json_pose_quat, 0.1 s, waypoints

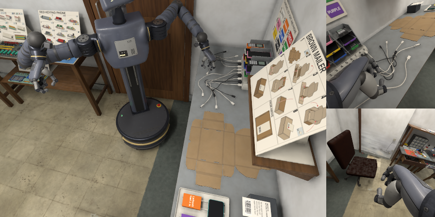R 419 -399 1181, 24 24 -94, 71 -71 0, 13, tips 17 28 106, 17 67 108, 6 43 74, -10 40 66, -22 39 60. L 222 516 867, 18 -27 -95, -82 -57 0, 10, tips 18 -29 107, 17 -65 108, 7 -43 74, -10 -40 66, -21 -39 60. Base. Camera 1212 -53 1804, -62 14 -77, 29 95 -6
{"right": {"position": [0.419, -0.399, 1.181], "rotation": [0.067, -0.910, -0.377, -0.161], "gripper": 0.013, "thumb": [0.017, 0.028, 0.106], "index": [0.017, 0.067, 0.108], "middle": [0.006, 0.043, 0.074], "ring": [-0.010, 0.040, 0.066], "little": [-0.022, 0.039, 0.060]}, "left": {"position": [0.222, 0.516, 0.867], "rotation": [0.078, 0.873, -0.459, 0.145], "gripper": 0.010, "thumb": [0.018, -0.029, 0.107], "index": [0.017, -0.065, 0.108], "middle": [0.007, -0.043, 0.074], "ring": [-0.010, -0.040, 0.066], "little": [-0.021, -0.039, 0.060]}, "base": [0.000, 0.000, 0.000]}

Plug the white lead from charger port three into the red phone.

{"right": {"rotation": [0.067, -0.908, -0.381, -0.160], "gripper": 0.014, "thumb": [0.017, 0.027, 0.106], "index": [0.017, 0.068, 0.107], "middle": [0.006, 0.044, 0.073], "little": [-0.021, 0.039, 0.060]}, "left": {"position": [0.185, 0.547, 0.842], "rotation": [0.069, 0.898, -0.407, 0.150], "gripper": 0.011, "thumb": [0.018, -0.029, 0.106], "middle": [0.006, -0.043, 0.073], "little": [-0.022, -0.040, 0.059]}, "base": [-0.001, 0.000, 0.001]}
